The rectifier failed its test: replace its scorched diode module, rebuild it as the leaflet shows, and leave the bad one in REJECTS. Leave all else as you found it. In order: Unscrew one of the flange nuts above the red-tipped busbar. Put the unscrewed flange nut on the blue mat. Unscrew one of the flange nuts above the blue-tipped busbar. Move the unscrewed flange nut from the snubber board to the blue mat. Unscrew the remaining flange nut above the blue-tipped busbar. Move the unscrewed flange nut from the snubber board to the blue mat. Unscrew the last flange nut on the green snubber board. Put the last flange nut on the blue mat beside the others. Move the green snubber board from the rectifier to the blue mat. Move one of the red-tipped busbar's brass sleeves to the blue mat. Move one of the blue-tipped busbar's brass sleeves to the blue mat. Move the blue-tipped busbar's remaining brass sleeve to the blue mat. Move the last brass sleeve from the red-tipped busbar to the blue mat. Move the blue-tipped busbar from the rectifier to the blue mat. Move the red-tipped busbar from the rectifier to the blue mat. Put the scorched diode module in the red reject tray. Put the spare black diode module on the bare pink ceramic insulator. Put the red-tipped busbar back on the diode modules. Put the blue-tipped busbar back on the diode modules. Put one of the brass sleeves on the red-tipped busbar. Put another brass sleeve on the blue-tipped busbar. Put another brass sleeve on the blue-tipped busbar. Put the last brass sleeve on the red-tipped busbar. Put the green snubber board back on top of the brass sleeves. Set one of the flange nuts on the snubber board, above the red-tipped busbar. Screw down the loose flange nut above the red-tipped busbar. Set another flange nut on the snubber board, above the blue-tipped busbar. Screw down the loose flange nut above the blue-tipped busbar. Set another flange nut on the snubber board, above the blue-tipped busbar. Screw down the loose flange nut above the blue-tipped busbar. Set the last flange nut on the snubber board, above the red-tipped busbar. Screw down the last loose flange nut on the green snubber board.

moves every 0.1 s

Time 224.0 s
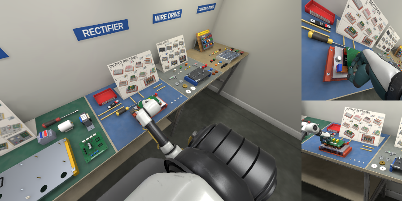C547 R493654367498600508467492594000t519535606i518556608m506544569r490540561l479539555e542633276 E461548

R498500500500452500500m500500497l500500498
R498500500499454500500m500500497r500501497
R498500500499454500500
R498500499499454501500t499511494m500500497r500501498l500501499
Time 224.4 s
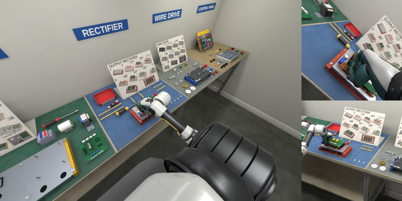C547 R492654366494600505416492554000t519535606i518556608m506544565r490541558l479539553e565624291 E461548

R498500499499453501500
R498500499499452501500
R498500499499451500500m500502499r500501499l500501499
R498500498499448500500
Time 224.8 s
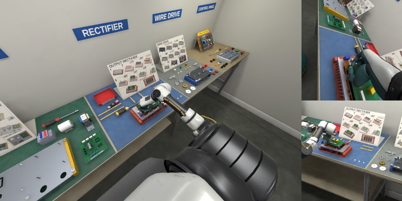C547 R491654366493600499401493488000t519535606i518556608m506545563r490541557l478541552e567615307 E461548

R498500498499448501500
R499499498499465501500r499501499l500501499
R499499499500486501500
R500499499
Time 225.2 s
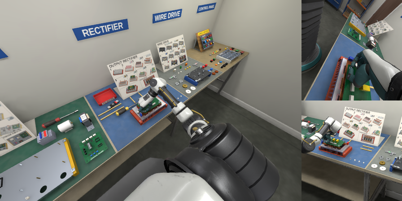C547 R491654365493600496414491450000t519535605i518556608m506545562r490542556l478542551e554615315 E461548

hold
Rt499508497i502490494r500501500
Rt500503499i501496498r500501500
Rt500499500i500501500r500499500
Rt500496501i499503500r500499500
Rt500495500i499505500
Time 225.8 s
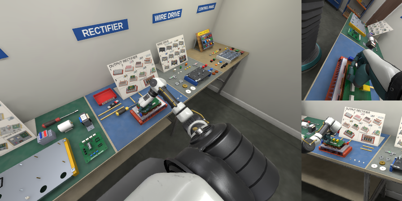C547 R491654365493600496414491450002t519535605i518558608m506545563r490542556l478542550e554615315 E461548

hold
Rt501496501
Rt501496501
R501499500500503500500t501496501
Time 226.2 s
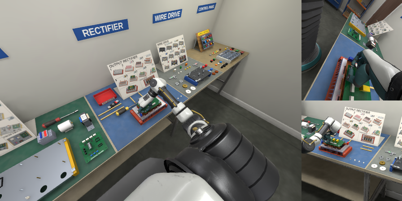C547 R491654365492600496414491450006t519533605i518562609m506546563r490542556l478542550e554615315 E461548

R502498501500522499500t501495501
R502497501500543499500t501495501
R503496500500552500500
R501496498500551501500t500502500i500502500m500499502r500500502l500499501
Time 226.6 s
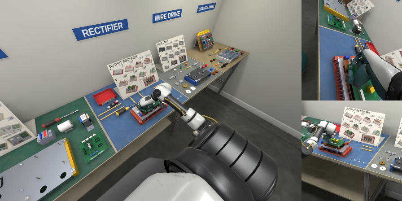C547 R492653366493600500400493505010t519528606i518562609m506545563r490542556l478542550e568614307 E461548

R499497498500549501500t499503500i500501500m500498506l500499503
R498498498501547501500i500501499m500498507r500499505l501497504
R498498498501546500500t498501500i500500499m500499507l501499505
R499498498501546500500m500500505
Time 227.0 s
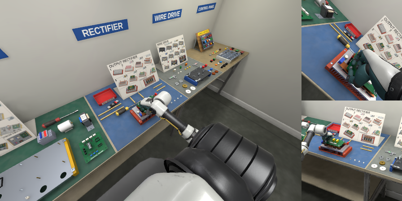C547 R492653366494600505425492566007t518531606i518563608m506543571r490541561l478539556e566623292 E461548

R499499499501546500500m500500502r500498503l500500502
R500500499501547499500m500500502r500498503l500500502
R500500499501548499500m500500502r500499503
R499500498501547499500l501500502
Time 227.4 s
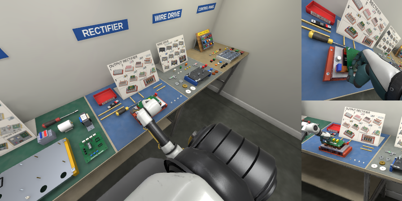C547 R493654366498600508483492598007t517531606i518563608m506543573r490539564l478539558e542633276 E461548

R498499498501532499500m500501501r500501501
R498498499501514499500r500501501
R500499500t500500501r500501501l500500501
hold
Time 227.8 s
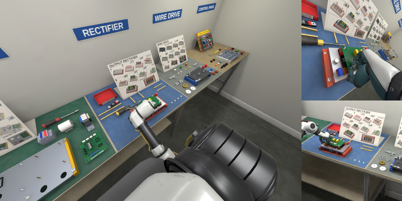C547 R493654366501600509503491600007t517532606i518563608m506544574r490540566l479539559e531634272 E461548

Rt500504500i500495500
Rt500504500
Rt500501500i501495500
Rt500498500i500495500
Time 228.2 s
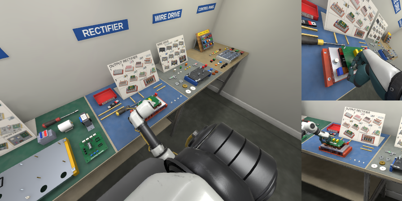C547 R493654366501600509503491600002t517534606i518558608m506544574r490540566l479539560e531634272 E461548

Ri500495500
Ri500497500
Rt501504499i501497498m500500499r500500499l500500499
Rt501509497i501493495m500500497r500500497l500500497
R499499499500498500500t501513494i502489492l501500497
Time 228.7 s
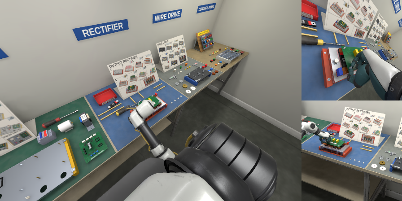C547 R493654366501600509503491600001t517533606i518556608m506544573r490540565l478539558e531634272 E461548

R499499499500482500500m500500497r500500497
R499499500500464500500t502513494i502487492m500500497r500500497l501501498
R498499501500454500500t503510496i497491495m500500497l501501498
R499499500500453500500t504506497i497493496m500500497r500500497l500500498
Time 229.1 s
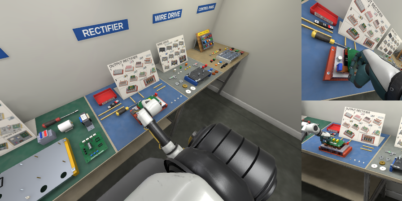C547 R493654366498600508462491592000t516535606i519555608m506544569r490540561l479540555e547632278 E461548

R499499501499454500500t503503499i500496498m500500497r500501498l500500498
R499499500499454500500m500500499r500501499l500500499
R498499500499455501500m500500501r500501501l500500501
R498500499499455501500
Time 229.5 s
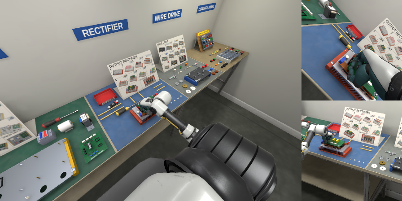C547 R492654366494600504413492549000t518535606i519556608m506544567r490541560l479540554e568621295 E461548

R498500499499453501500
R498500499499451500500m500500502r500500501l500500501
R498500499499448500500
R498499498499447501500
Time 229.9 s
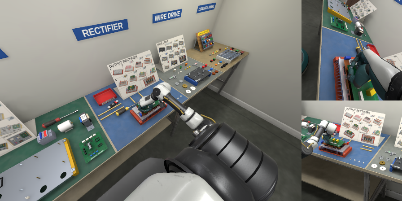C547 R491654366493600498402493481000t518534606i519556608m506544569r490541561l478540555e564615310 E461548

R499499498499462501500
R499499498500482501500
R500499499500496500500
hold
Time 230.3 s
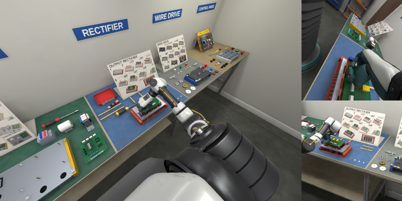C547 R491654365493600495414491449000t518534606i519555608m506544569r490541561l478540556e554615315 E461548

Ri500497499
Rt500501499i500499499
Rt500499500i500501500
Rt500497501i500503500
Rt500495501i499504500
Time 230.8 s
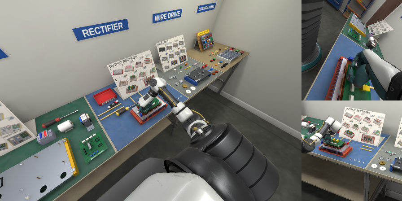C547 R491654365493600495414492450003t518533607i519557607m506544569r490541561l478540556e554615315 E461548

hold
hold
Rt500497500i500501500
R500499499500501500500
R500499499500518500500
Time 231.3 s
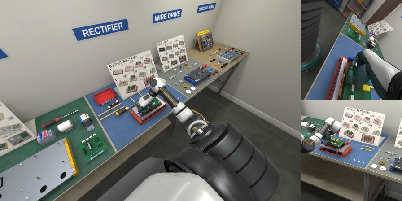C547 R491654365493600495413492452008t518529606i518560607m506544569r490541561l478540556e554615315 E461548

R501497500501540500500
R502497499501551500500
R501496498501551501500i499501500
R499497498501549501500t500503500i500502500m500500502r500500502l500500502
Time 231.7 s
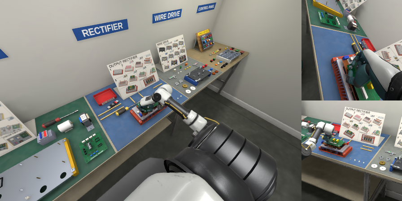C547 R492653366493600501402493519009t518528606i518561607m506544569r490541561l478540556e570615305 E461548

R498498498501548501500i500502500m500499503l501499503
R498498499501546500500m500499503r500500502
R499498499501546500500m500500502r500500502
R500499499501546500500m500501502l500500501
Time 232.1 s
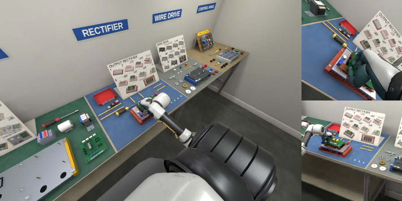C547 R492653366494600506435492575007t518531606i518563608m506543573r490541564l479539559e563626288 E461548

R500500498501547500500r500500502l500500501
R500500498501548499500r500499501
R499501498500548499500r500499501
R498500499500536499500
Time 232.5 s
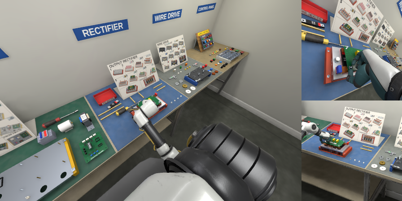C547 R493654366499600508495492600007t518531606i518563608m506544574r490540566l479539559e537634274 E461548

R498499499501517499500
hold
hold
R500499499t499502500i500498500
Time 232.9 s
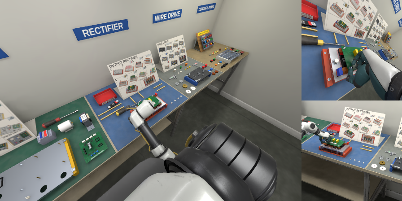C547 R493654366500600509503491600007t518531606i518563608m506544574r490540566l479539559e531634272 E461548

Rt499505500i500495500
hold
Rt500502500i500495500
Rt501497500i501495500
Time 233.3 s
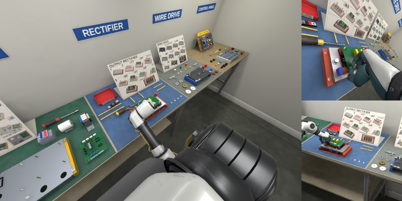C547 R493654366500600509503491600001t517535607i518558608m506544574r490540566l479539559e531634272 E461548

Rt501498500i500499500
R499499500500499500500t501503498i501497498m500500499r500500499l500500499
R499499499499486500500i501496497m500500497r500500497l500500498
R499499500499467500500t501506498i501495498l501500497
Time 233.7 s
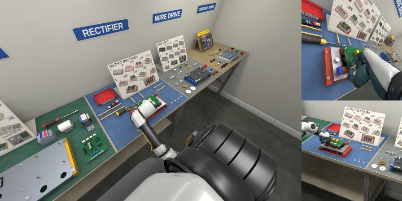C547 R493654366499600508489492599001t518534606i519557608m506544572r490540564l479539558e534634273 E461548

R499499501500455500500i501494497m500500497r500500497
R499499500500453500500t500504499i501495498m500500497l500501498
R499499500500453500500m500500498r499501498
R498499500500454501500
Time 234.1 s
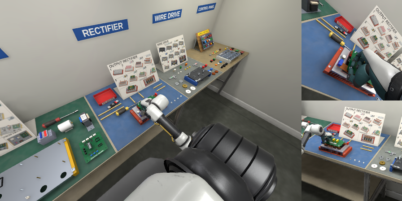C547 R492654366495600506430492571001t519534606i519557608m507544569r490540561l479540555e558628285 E461548

R498499499499455501500
R498500499499455500500
R498500499499453500500
R498499499499452501500
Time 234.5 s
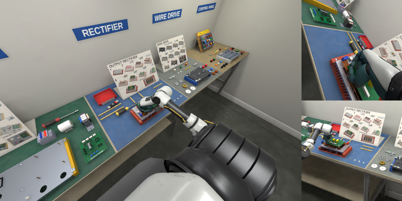C547 R491654366493600501401493513000t518535606i519557608m507544569r490541561l478540555e570616302 E461548

R498499499499449501500
R498499499499446501500
R498499498499457501500
R499499498499478501500
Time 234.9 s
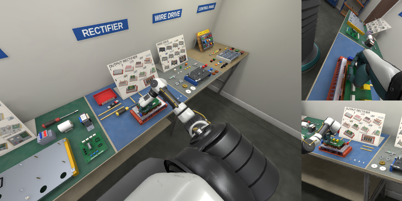C547 R491654365493600496413491451001t518535606i519556608m507544569r490541561l478540555e556615314 E461548

hold
hold
Rt499503499m500500501r500500501
Rt500501500i500498499
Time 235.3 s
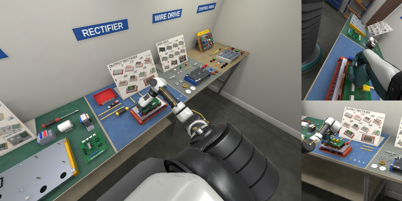C547 R491654365492600495414491449001t518535606i519557609m506544569r490541561l478540555e554614315 E461548

Rt501500500i500501500m500500499r500500499
Rt501497501i500502500m500500499r500500499
Rt501495501i500504500
Rt500496501
R499498499
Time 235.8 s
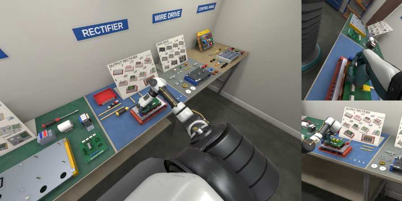C547 R491654365493600495414491450006t518531606i519560609m507544569r490540561l478540555e554615315 E461548

Rt500498500
hold
R500498500501514499500
R501497500501536499500
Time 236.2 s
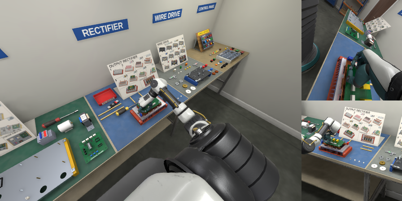C547 R492654365493600497408493462008t518530606i519561609m507544569r490540561l478540555e556615314 E461548

R502497499500550500500t499502500i499502500m500500502r500500502l500500501
R502496498501552501500i499502499m500500504l500500502
R500497498501550501500m500500504r500500503
R499497498501548501500m500500503l500500502
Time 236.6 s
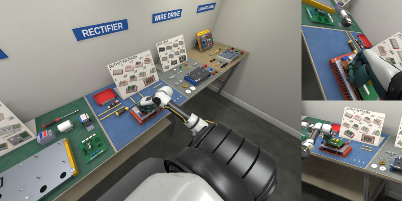C547 R492653366493600502406492533007t517531606i518563608m507544572r490540564l478540557e571616302 E461548

R498498499501546500500r500500502
R499499499501545500500m500500501r500500502
R499499499501546500500l501500501
R500500499501546499500
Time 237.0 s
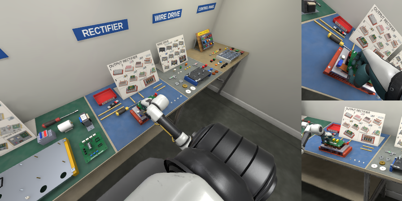C547 R493653366495600507445492583007t517531606i518563608m507543574r490540566l478540559e559628285 E461548

R500500499501548499500l501499501
R500501498500549499500
R499500498500539499500
R498500498501520499500
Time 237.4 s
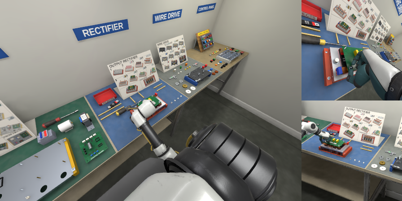C547 R493653366500600508501492600007t517531606i518563608m507543574r490540566l479539559e534634273 E461548

R499500499501506499500m500500501
R500499499500501499500
hold
hold
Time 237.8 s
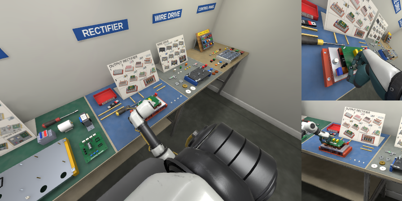C547 R493654366501600509503491600007t517532606i518563608m507543574r490540566l479539559e531634272 E461548

Rt500505500i500495500
hold
Ri500495500
Rt500497500i500495500
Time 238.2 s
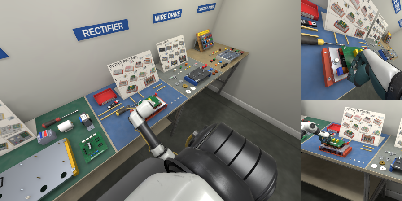C547 R493654366501600509503491600001t517535607i518558608m507543574r490540566l479539559e531634272 E461548

Ri500495500
Rt501500498i501498498
Rt501507497i501494496m500500497r500500498l500500498
Rt501512495i502490493r500500497
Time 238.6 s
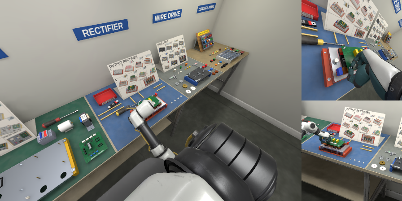C547 R493654366501600508503492600002t518534606i518557608m507544573r490540565l479539558e531634272 E461548

Rt501508496i502492495m500500497r500500497l501500497
Rt500504498i501495497m500500497r500500497
R499499500500489500500m500500497r500500497l501501498
R499499501500471500500m500500497r500500497l500500498
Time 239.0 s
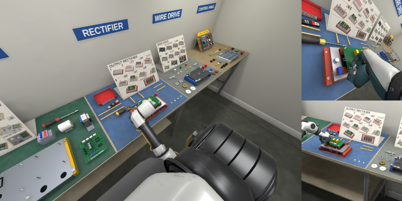C547 R493654366500600508492492599001t518534606i518557608m507544569r490540561l479540555e533634273 E461548

R499499501500457500500m500500497r500500497l500500498
R499499501500453500500i501494496m500500497l500500498
R498499500499453501500t500506497i501493496m500500497r500501497l500501498
R497498499499454501500t501507496i502492495m500500497l500501498
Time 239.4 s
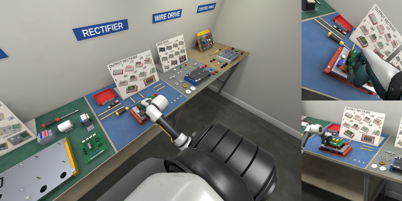C547 R492654366495600506432492573001t518535606i518557608m507544565r490540558l479540553e557629284 E461548

R497498499499454501500t501508496i502491495
R497498499499455501500t501510495i502489494m500501498r500501499l500501499
R498498498499454500500l500501499
R498498498500452500500t501512494i502488493r499501499
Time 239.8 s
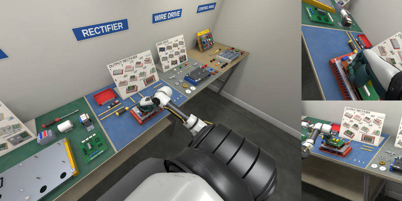C547 R491654366493600502402493516001t517535606i519557608m507545563r490542557l478541551e570617301 E461548

R498498498499449501500r499501499
R499498498499446501500t502511495i501489494r500502499
R498498497499454501500t502508496i496493496r500501500
R498497497499475501500t503507497m500500501r500500501l501500501
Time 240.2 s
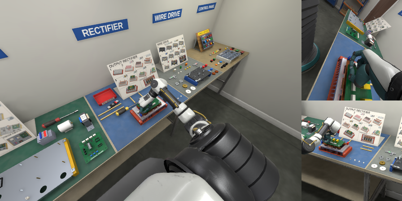C547 R491654365493600495413492451000t516536606i522555608m507545563r490543556l478542551e556615314 E461548

Rt503508496i496492495m500500502
hold
Rt502508497i502492496r500500501
R498498501t501507497i501494496m500500501l500499501
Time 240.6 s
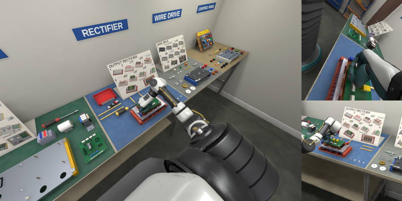C547 R491654365493600495414491449000t517536606i519554608m507545565r490542558l479541552e554615315 E461548

Rt501503499i500499498m500499504r500499504l500500502
Rt500498500i499506499m499500506r500499504l500499504
Rt500495501i499508500m500500504r500497505l501498506
Rt500495501i499508500m500500502r500498504
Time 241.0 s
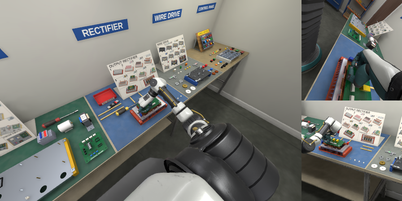C547 R491654365492600495414491449004t518533606i518560608m506544570r490540563l479539557e554615315 E461548

Rt500496501m500500502r500499503
R500498500501510499500t500499500i500501500l500500501
R501497500501532499500m500500502r500501501l500500501
R502497499501548499500m500500502r500501501
